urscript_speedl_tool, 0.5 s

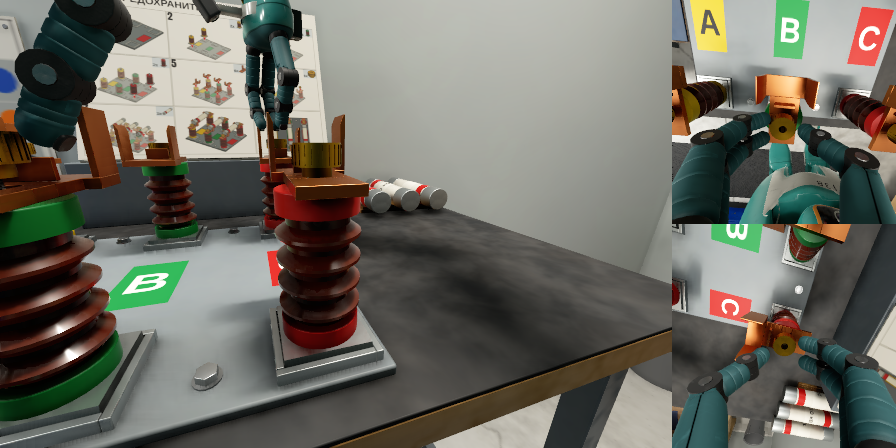R -86 -33 395, 1 100 1, -57 0 82, 30, tips 0 -24 145, 12 23 146, -12 23 146. L -149 -13 115, -1 100 -1, 94 1 33, 29, tips 0 23 145, 12 -22 146, -12 -23 147. Base. Camera 141, 0 29 96, 100 0 0

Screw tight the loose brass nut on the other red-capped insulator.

speedl(in_tool([-0.001, -0.001, 0.039, 0.01, 0.01, 0.02]), a=5) # right
rq_move(212) # right
set_thumb([0.000, 0.009, 0.000]) # right
set_index([0.000, -0.009, 0.000]) # right
set_middle([0.000, -0.010, 0.000]) # right
speedl(in_tool([0.002, -0.001, -0.004, -0.02, 0.00, -1.87]), a=5) # left
rq_move(197) # left
set_thumb([0.000, 0.000, 0.000]) # left
set_index([0.000, 0.000, 0.000]) # left
set_middle([0.000, 0.000, 0.000]) # left
set_base([0.000, 0.000, 0.000])
